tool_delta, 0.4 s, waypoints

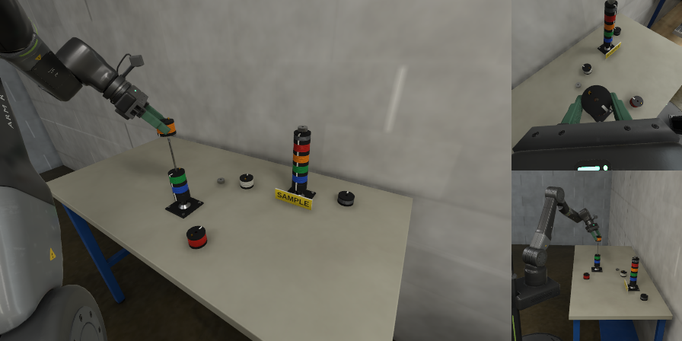R -258 202 626, 62 77 18, 29 -1 -96, 49. Camera 481, -2 49 87, 100 4 0

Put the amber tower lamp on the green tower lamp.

R456501554500500500491
